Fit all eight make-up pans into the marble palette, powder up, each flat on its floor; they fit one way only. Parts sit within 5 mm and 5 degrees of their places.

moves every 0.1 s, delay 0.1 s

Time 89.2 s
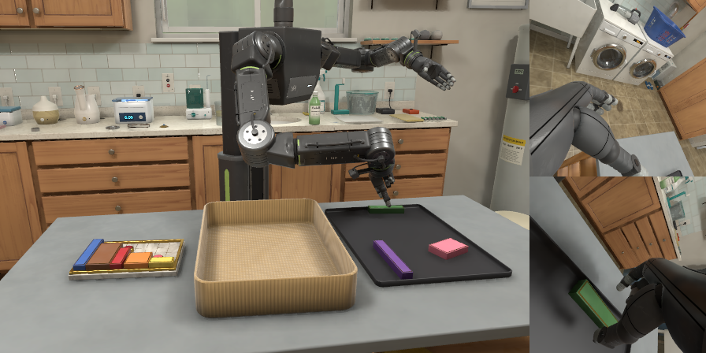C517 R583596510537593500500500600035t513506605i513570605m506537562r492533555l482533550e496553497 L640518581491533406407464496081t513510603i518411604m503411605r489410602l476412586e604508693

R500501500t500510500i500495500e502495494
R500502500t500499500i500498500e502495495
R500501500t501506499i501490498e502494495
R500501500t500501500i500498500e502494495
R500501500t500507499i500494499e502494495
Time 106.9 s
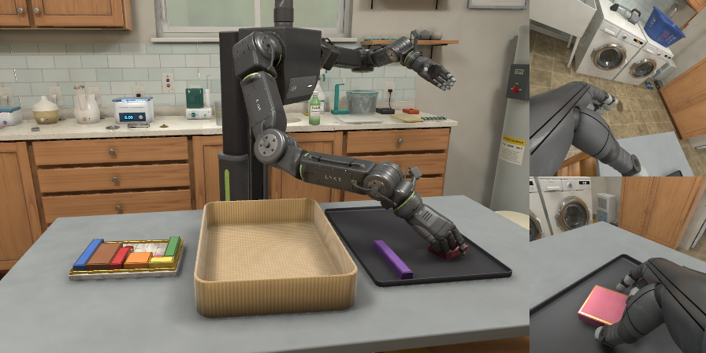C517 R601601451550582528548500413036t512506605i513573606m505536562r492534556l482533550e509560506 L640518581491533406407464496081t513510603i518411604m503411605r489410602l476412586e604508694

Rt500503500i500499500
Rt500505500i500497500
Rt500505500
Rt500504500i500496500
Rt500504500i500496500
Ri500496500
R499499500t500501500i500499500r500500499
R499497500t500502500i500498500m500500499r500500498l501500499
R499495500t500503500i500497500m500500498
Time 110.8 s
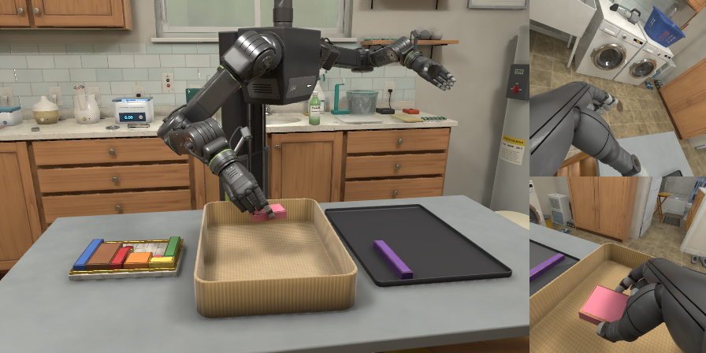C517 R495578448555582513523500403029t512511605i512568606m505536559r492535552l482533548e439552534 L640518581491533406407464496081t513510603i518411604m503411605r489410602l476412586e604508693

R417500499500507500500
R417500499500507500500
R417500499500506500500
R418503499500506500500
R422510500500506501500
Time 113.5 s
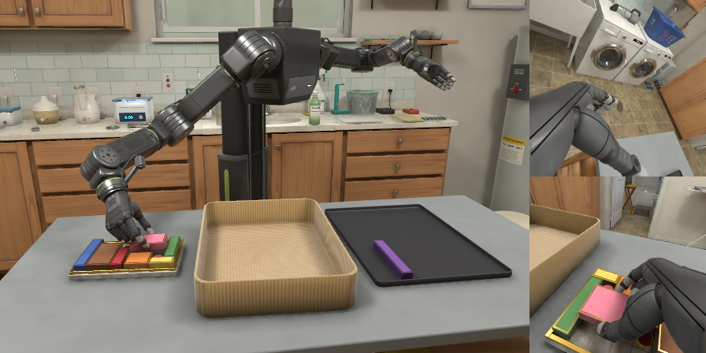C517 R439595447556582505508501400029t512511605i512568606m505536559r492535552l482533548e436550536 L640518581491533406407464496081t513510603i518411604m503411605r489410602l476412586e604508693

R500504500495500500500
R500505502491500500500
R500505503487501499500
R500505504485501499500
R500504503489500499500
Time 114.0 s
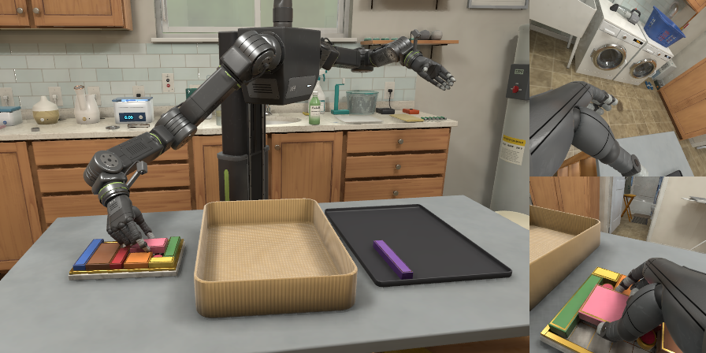C517 R439597447557582496507490401029t512511605i513569606m505536559r492535552l482533548e439554539 L640518581491533406407464496081t513510603i518411604m503411605r489410602l476412586e604508693

R500502502
R500501501498500500500
hold
hold
hold
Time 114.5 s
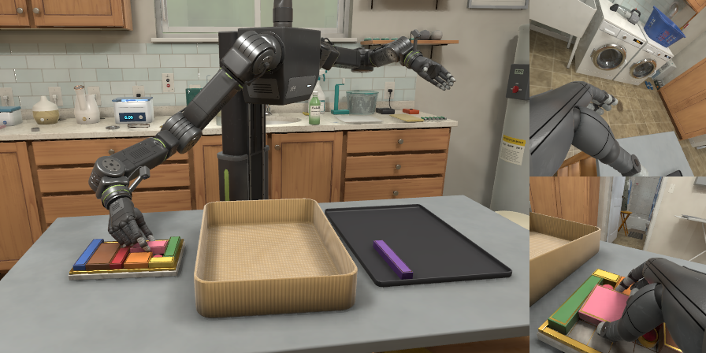C517 R439597448557581489507482402029t512512605i513569606m505536559r492535552l482533548e441555541 L640518581491533406407464496081t513510603i518411604m503411605r489410602l476412586e604508693

Rt500501500i500498500
Rt500499500i500499500
Ri500501500
Rt500498500i500502500
Rt500498500i500503500
hold
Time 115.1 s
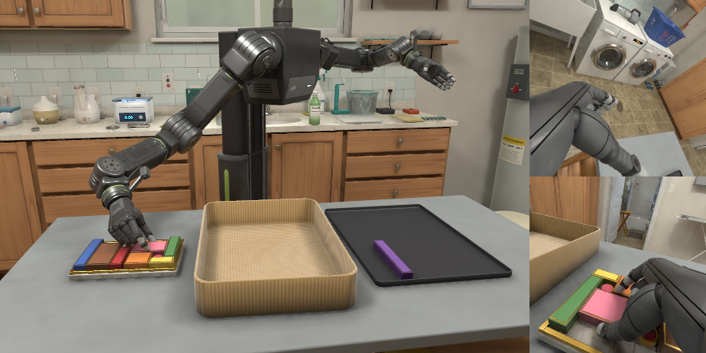C517 R439598448557581489507482402031t512510605i513571606m505536559r492535552l482533548e441555541 L640518581491533406407464496081t513510603i518411604m503411605r489410602l476412586e604508693

Rt500498500i500502500
Ri500502500
hold
Ri500501500
Rt500498500i500499500m500500501r500500501l500500501
Rm500500502r500500502
hold
Rl501500501
R500498500m500500501r500499501
R500491500
R501482500500499500500
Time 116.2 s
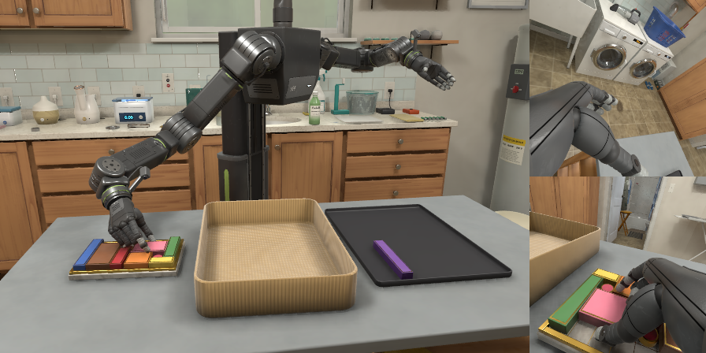C517 R439597448557581490507482402035t512506605i513572606m505536562r492534555l482533549e440555541 L640518581491533406407464496081t513510603i518411604m503411605r489410602l476412586e604508693

R507469500500497500500l500500501
R515459499500494501500
R532456497500489503500r500500501
R549460496501483505500
R566472494501477507500
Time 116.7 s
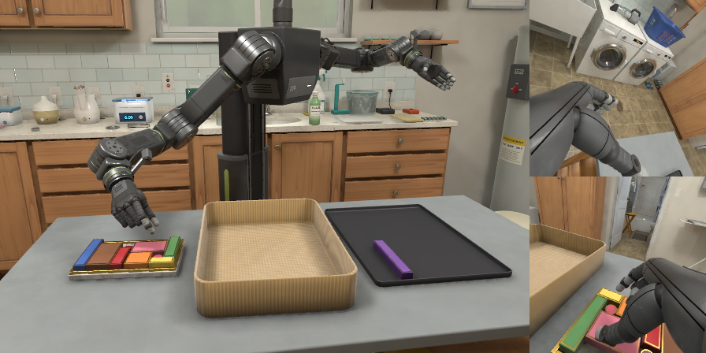C517 R445583447556583494516483403035t512506605i513572606m505536562r492534555l482533550e436551542 L640518581491533406407465496081t513510603i518411604m503411605r489410602l476412586e604508693

R577483493500473509500
R584493492500471509500
R586496493499470509500
R586498493498469509500
R587498494497469509500e515490450
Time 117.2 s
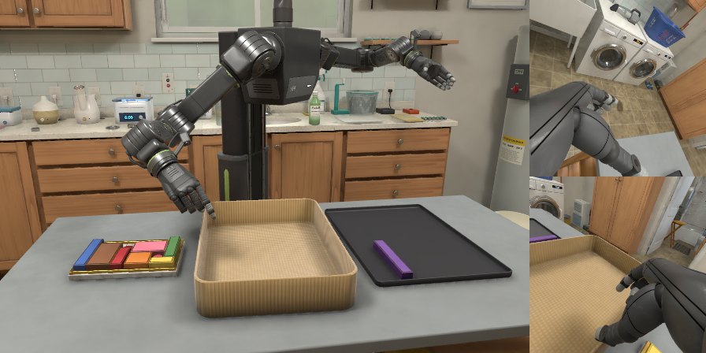C517 R478578445543589514553488416035t512506605i513572606m505536562r492534556l482533550e438548528 L640518581491533406407464496081t513510603i518411604m503411605r489410602l476412586e604508693

R587498494496470509500e520487446
R587498494495470508500
R587498494494470508500
R586498494493470507500
R586498495492470506500
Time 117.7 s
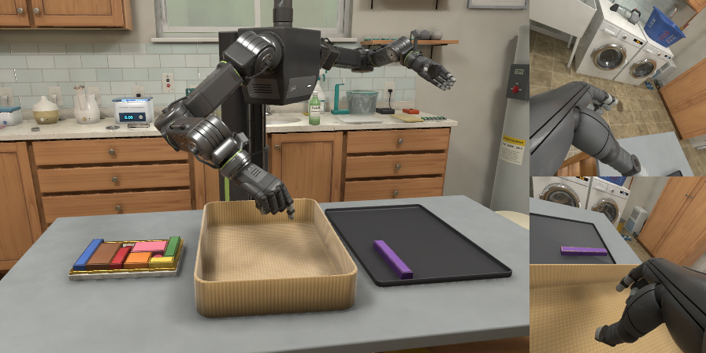C517 R514578442522595523585493449035t512506605i513572606m505536562r492534556l482533550e450542504 L640518581492533406407464496081t513510603i518411604m503411605r489410602l476412586e604508693

R585498495492470506500
R584499495491470505500
R582501494490471504500e576488463
R577509494490473503500e579492474
R569519495491476502500e580496485
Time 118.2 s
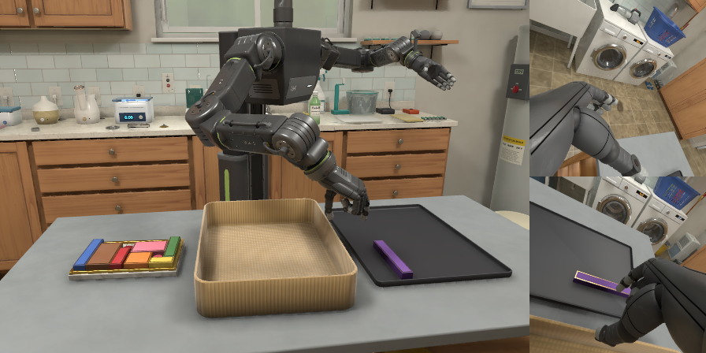C517 R550579440504598519600498490035t512506605i513572606m505536562r492534556l482533550e479537486 L640518581492533406407464496081t513510603i518411604m503411605r489410602l476412586e604508693

R553530497492482501500
R536536499494488500500
R519534500496493500500
R508526500
R502516500
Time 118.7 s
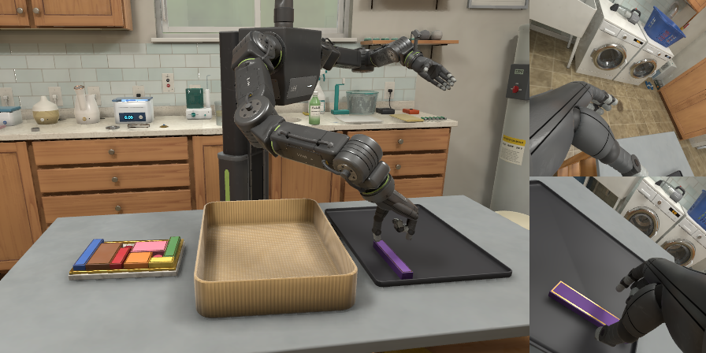C517 R567592439499599512599500512035t512506605i513572606m505536562r492534556l482533550e501539486 L640518581491533406407464496081t513510603i518411604m503411605r489410602l476412586e604508694

hold
R500502501
hold
hold
hold
hold
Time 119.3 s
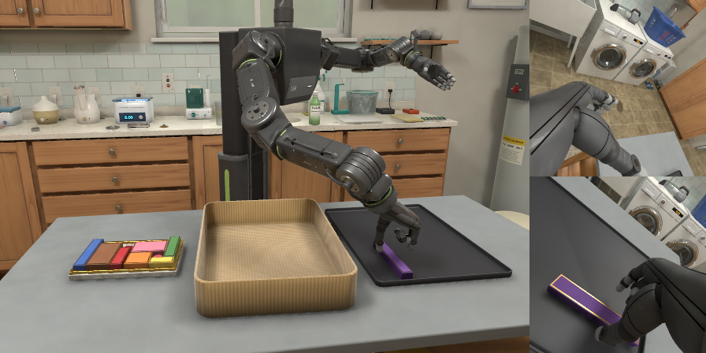C517 R568595438499599511599500513035t512506605i513572606m505536562r492534556l482533550e502539486 L640518581491533406407464496081t513510603i518411604m503411605r489410602l476412586e604508694

hold
R498498501
hold
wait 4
Re506504503
hold
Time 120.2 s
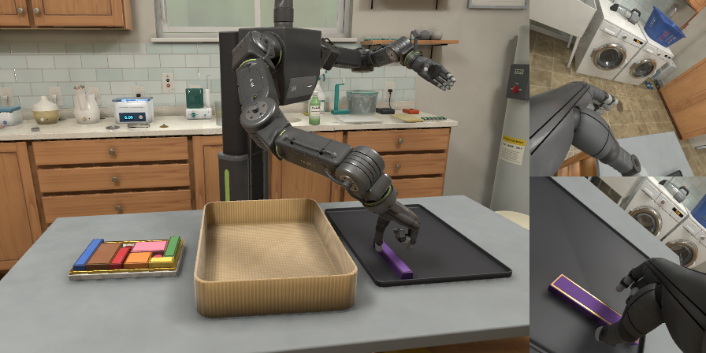C517 R568595438499599511599500513035t512506605i513572606m505536562r492534556l482533550e501540486 L640518581491533406407464496081t513510603i518411604m503411605r489410602l476412586e604508694

hold
hold
hold
R499500501t501501500
R499501501t501506500i500494500
R499502501t501510500i500490500
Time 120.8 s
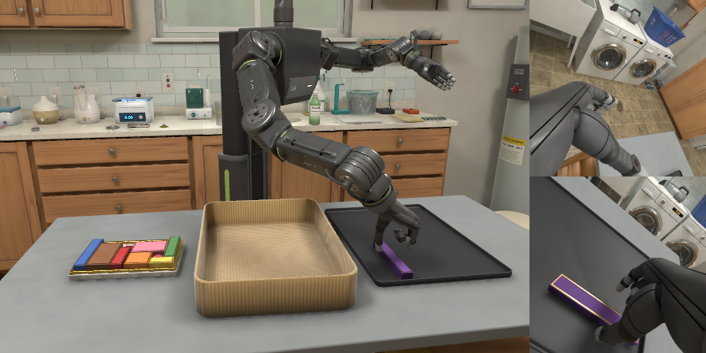C517 R568595438499599511599500513034t513508605i513571606m505536562r492534556l482533550e502541487 L640518581491533406407464496081t513510603i518411604m503411605r489410602l476412586e604508694

R499502501t500510500i500490500
R499502501t500504499i500496499
R498502501t501517496i502484496m500500498r500500498l500500498
R498502501t500502500i500498500m500500501r499500500l500500499
R498503501t500508499i500490499m500501500r500500499
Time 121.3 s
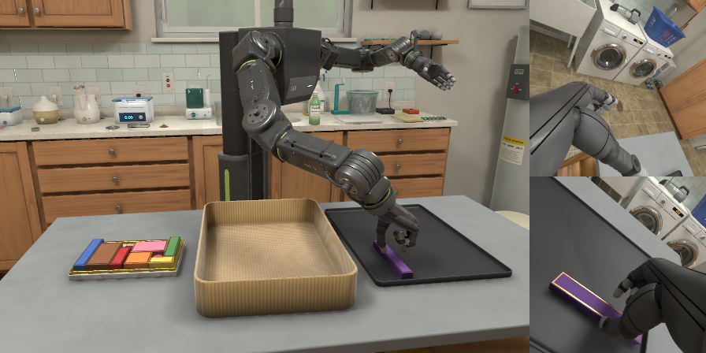C517 R567597439499599511599500513009t513524603i514554604m505536561r492534555l482533549e502541487 L640518581491533406407464496081t513510603i518411604m503411605r489410602l476412586e604508694

R499506501t499494501i499506501m500500501r500500501l500500501
R499510501
R500510501
R500508501
R500505501
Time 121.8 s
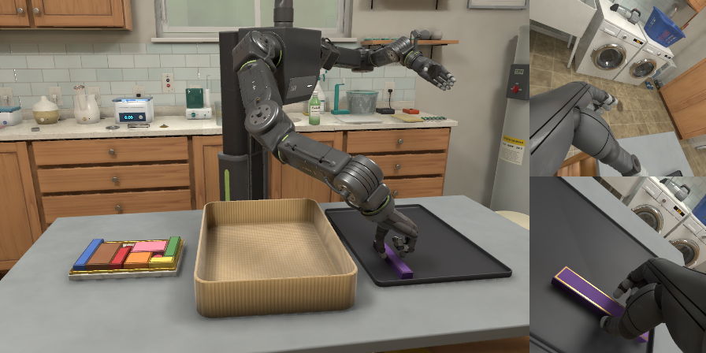C517 R567600439499599511599500513018t512518604i513560605m505536562r492534556l482533550e505541488 L640518581491533406407464496081t513510603i518411604m503411605r489410602l476412586e604508694

hold
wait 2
Rt500502500i499499500
Rt500504500i499497500
Ri500497500
Rt500504500i500496500
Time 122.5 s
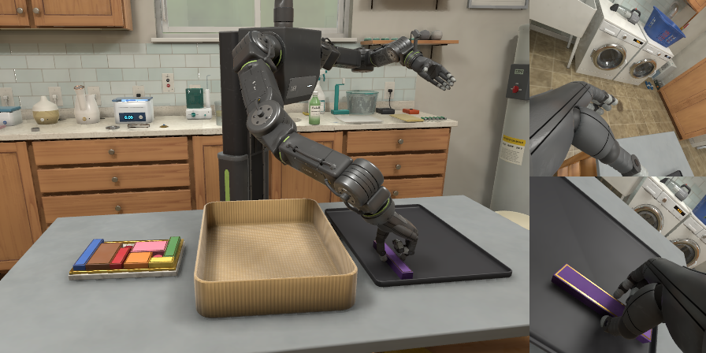C517 R567601439499599511599500513014t512521604i512559605m505536562r492534556l482533550e505541488 L640518581491533406407464496081t513510603i518411604m503411605r489410602l476412586e604508694

Ri500496500
Rt500503500
Rt500503500i500501500
Rt501501500i501498500r500500499l500500499
Rm500500499r500500498
R499497501t500501500i500496500m500500498l500500498
R499494501i500496499r500500498
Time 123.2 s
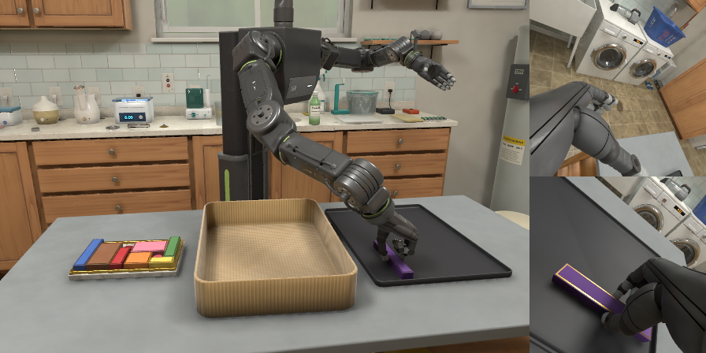C517 R567601439499599511599500513011t513523604i513557605m505536561r492534554l482533549e505541488 L640518581491533406407464496081t513510603i518411604m503411605r489410602l476412586e604508694

R499490500t500503499m500500498
R498485501t500504499r500501499
R496481501
R494478502
R492478501
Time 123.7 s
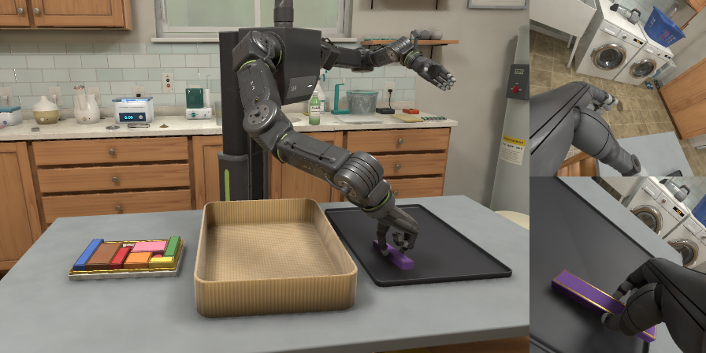C517 R567596438499599510599500513011t513523604i513556605m505536559r492534553l482533548e501541487 L640518581491533406407464496081t513510603i518411604m503411605r489410602l476412586e604508694

R491482502
R493488502
R496494502
hold
hold
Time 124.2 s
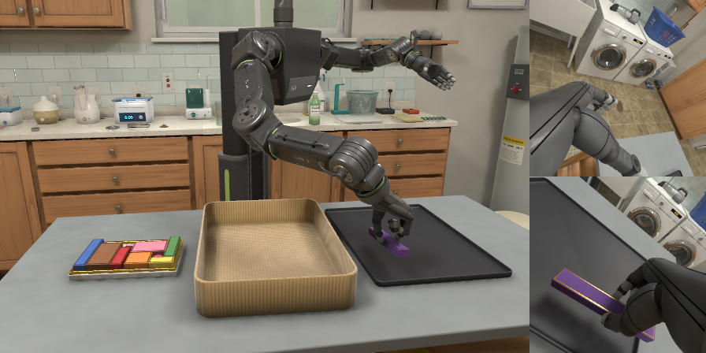C517 R564591439499599510599500513011t513523604i513556605m505536559r492534553l482533548e497541486 L640518581491533406407464496081t513510603i518411604m503411605r489410602l476412586e604508694

R499499501
hold
R498495501e496495497
R497487501e491491495
R488477502500504500500e475488493
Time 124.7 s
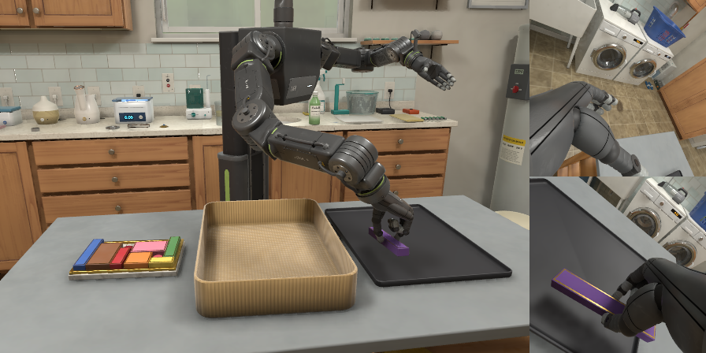C517 R564590439499599510599500513011t513523604i513556605m505536559r492534553l482533548e495539486 L640518581491533406407464496081t513510603i518411604m503411605r489410602l476412586e604508694

R473469503501509500500e455487495
R454470506501515500500
R438477508502520500500e420482508
R429485511503524499500e417481517
R427491512503525499500e424491528
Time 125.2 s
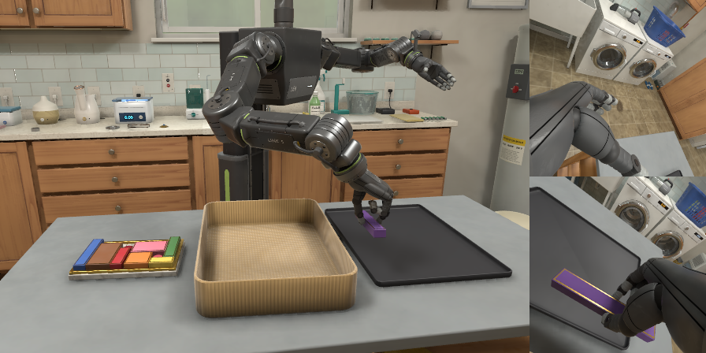C517 R549580440501599511600500494011t513523604i513556605m505536559r492534553l482533548e468533487 L640518581491533406407464496081t513510603i518411604m503411605r489410602l476412586e604508694

R425495512503525499500e433502538
R422498511503526500500e441512547
R417499509503528500500
R414499509503529500500
R412499509502529500500
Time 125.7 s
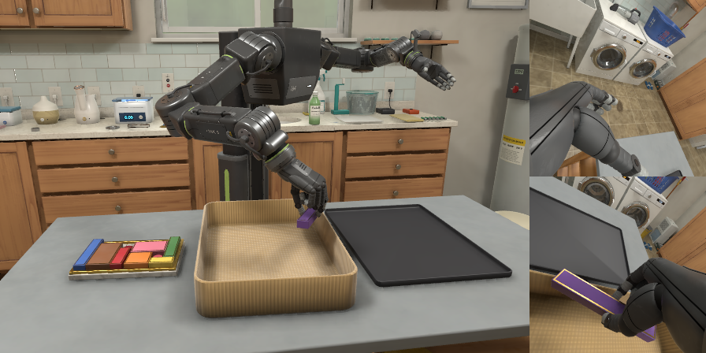C517 R518578445508599513591499457011t513523604i513556605m505536559r492535553l482533548e443537507 L640518581491533406407464496081t513510603i518411604m503411605r489410602l476412586e604508693

R413500510502529501500
R413500511502529501500
R414500511502529500500
R414500511502529499500e480501553
R413500512502529499500e488505549
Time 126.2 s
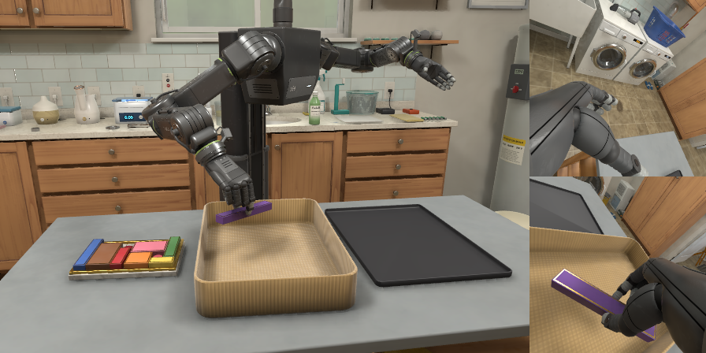C517 R482578449515598511565499424011t513523604i513556605m505536559r492535553l482533548e431541531 L640518581491533406407464496081t513510603i518411604m503411605r489410602l476412586e604508693

R413500512502529499500e495509545
R414501512501529499500e499509540
R415504512501529499500
R418510512501528499500
R425518512501526499500
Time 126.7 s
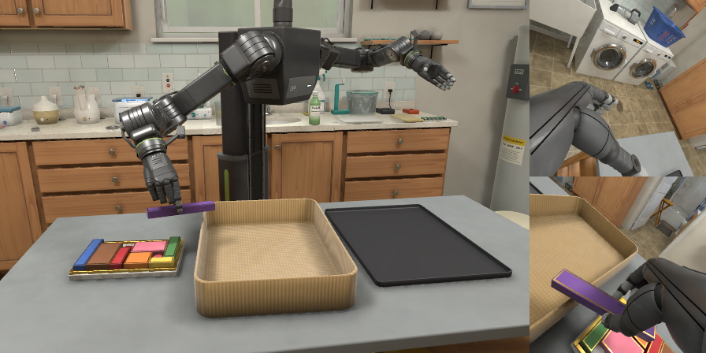C517 R448578453521598506529499404011t513523604i513556605m505536559r492535553l482533548e430543547 L640518581491533406407464496081t513510603i518411604m503411605r489410602l476412586e604508693

R441529510501520499500
R458535507501514500500
R476533504500508501500
R488525503500505501500
R495514502
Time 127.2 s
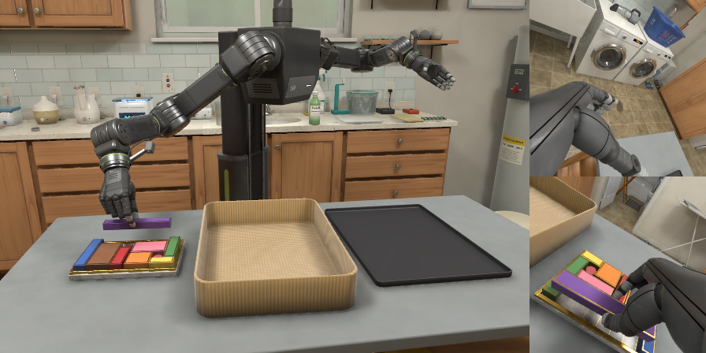C517 R428590455523597502507500400011t513523604i513556605m505536559r492535553l482533548e432547550 L640518581491533406407464496081t513510603i518411604m503411605r489410602l476412586e604508693

hold
R499502501
hold
hold
hold
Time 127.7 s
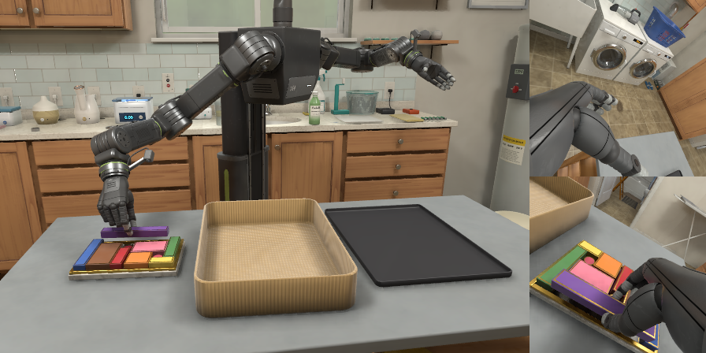C517 R427592456523597501505500400011t513523604i513556605m505536559r492535553l482533548e432547550 L640518581491533406407464496081t513510603i518411604m503411605r489410602l476412586e604508693

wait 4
R500502500500499499500
R500504500
R500507500
R501508500500500499500
R501507498
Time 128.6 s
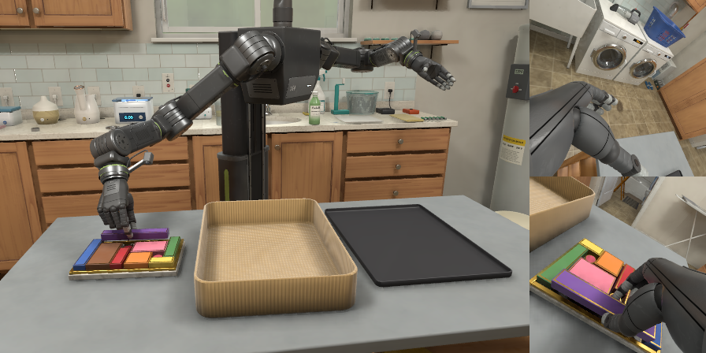C517 R427594456524597501506500400011t513523604i513556605m505536559r492535553l482533548e433548549 L640518581491533406407464496081t513510603i518411604m503411605r489410602l476412586e604508693

R500505497
R500505497
R500506499499500500500
R500507501496500500500
R499507503493500500500
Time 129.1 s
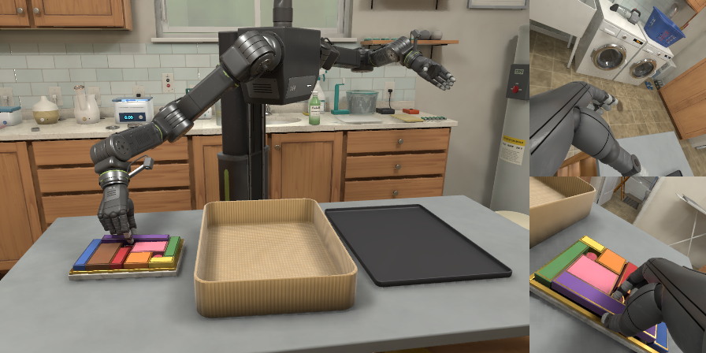C517 R428597455525597500506499400011t513523604i513556605m505536559r492535553l482533548e434549548 L640518581491533406407464496081t513510603i518411604m503411605r489410602l476412586e604508693

R499504502493500500500
hold
R500501501
hold
hold
Rt501502500i500498500
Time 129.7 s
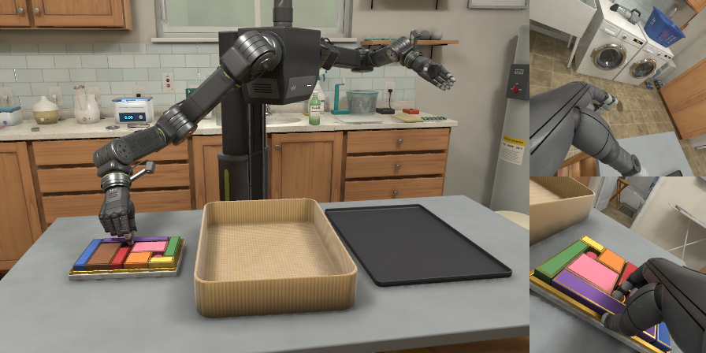C517 R428598455525597494506492400011t513523604i513556605m505536559r492535553l482533548e436551550 L640518581491533406407464496081t513510603i518411604m503411605r489410602l476412586e604508693

Rt500499500i500499500
Ri500501500
Rt500498500i500502500
Rt500498500i500503500
hold
Ri500503500
Ri500503500
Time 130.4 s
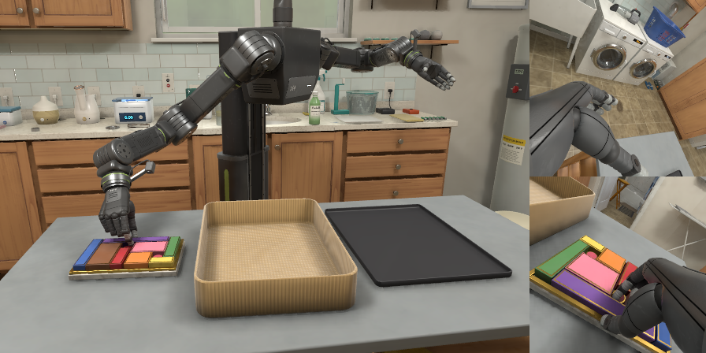C517 R428598455525597494506493400014t512520604i513557605m505536559r492535553l482533548e436551551 L640518581491533406407464496081t513510603i518411604m503411605r489410602l476412586e604508693

Ri500503500
hold
Ri499503501
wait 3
R499494500t500498500i500503500
R500485500t500492500i500511500m500500501r500500501l500500501
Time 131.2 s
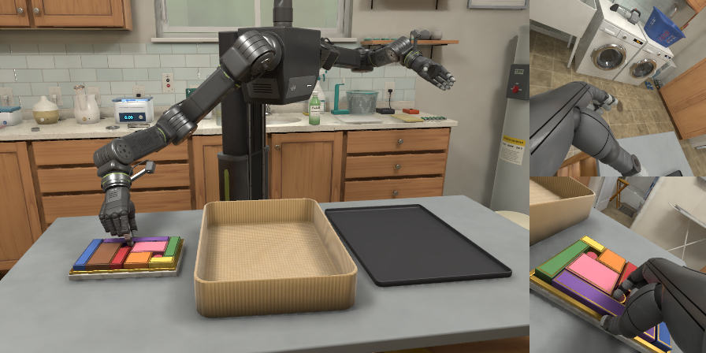C517 R428598455525597494506493400016t512520604i512561606m505536559r492535553l482533548e436551551 L640518581491533406407464496081t513510603i518411604m503411605r489410602l476412586e604508693

R500472501t500486500i500514500m500500502r500500502
R501462503t500482500i500516500m500500503
R504456508t500481500i500516500l501500501
R507456514t500485500i500512500r500499501
R513465526500500499500e503502526
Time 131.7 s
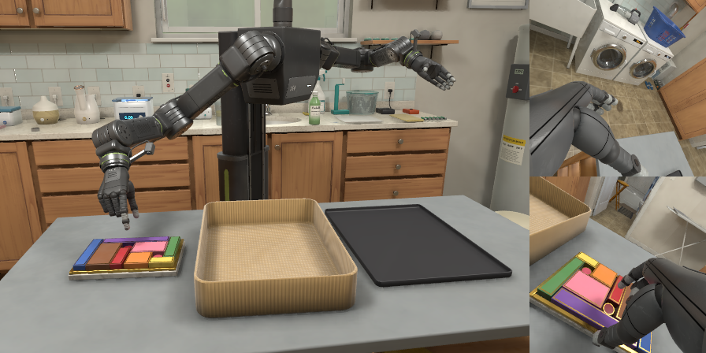C517 R429583457524597494506493400051t512496605i512584605m505536562r492534555l482533549e432546555 L640518581491533406407465496081t513510603i518411604m503411605r489410602l476412586e604508693

R519477536e511510534
R519489537
R516495531
R509499519
hold
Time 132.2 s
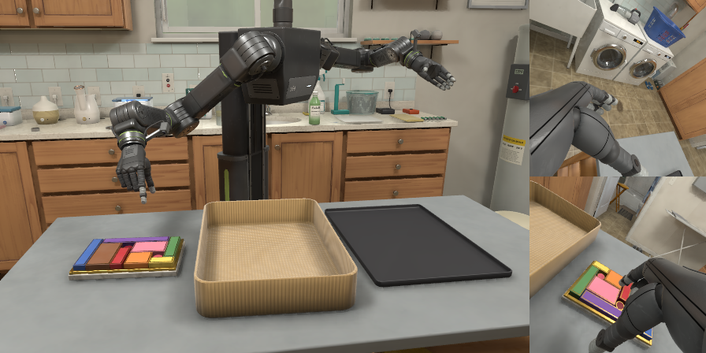C517 R435577470525597494505492400055t512493604i512584605m505536562r492534555l482533550e436549567 L640518581491533406407464496081t513510603i518411604m503411605r489410602l476412586e604508693

hold
R500501500
hold
hold
hold
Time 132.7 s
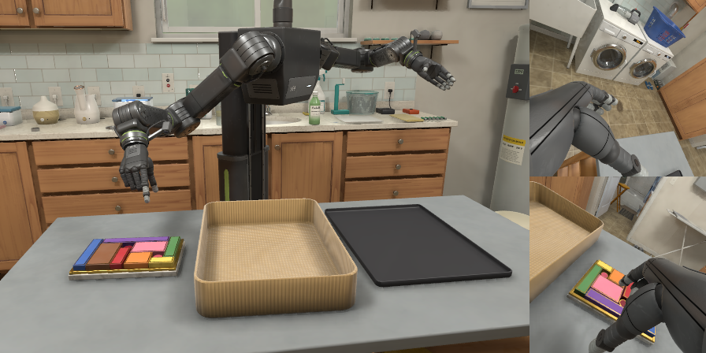C517 R436577471525597494506493400055t512493604i512584605m505536562r492534555l482533550e436549567 L640518581491533406407464496081t513510603i518411604m503411605r489410602l476412586e604508693

hold
hold
hold
hold
hold
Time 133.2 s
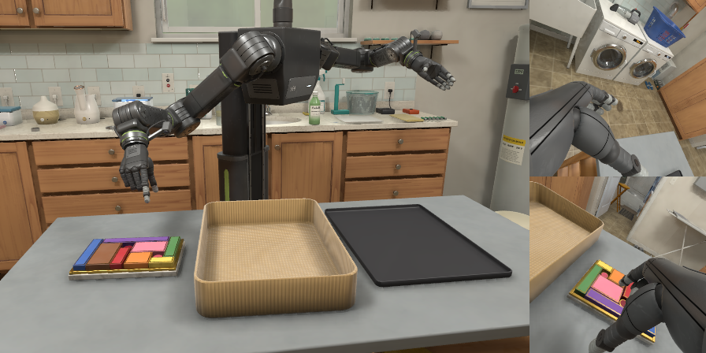C517 R436577471525597494506493400055t512493604i512584605m505536562r492534555l482533550e436549567 L640518581491533406407464496081t513510603i518411604m503411605r489410602l476412586e604508693

done
